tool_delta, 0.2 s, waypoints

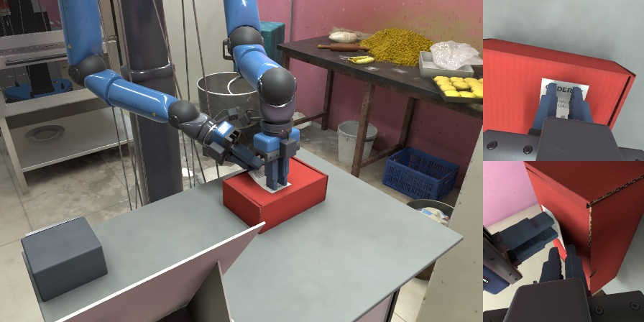R 35 477 800, 81 41 -41, -27 89 35, 10. L 81 485 745, 4 100 -5, -79 0 -61, 20. Base. Camera 604, 0 50 87, 100 0 0

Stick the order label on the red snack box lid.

R500500500500500500504 L499500507500500500501 B500500500
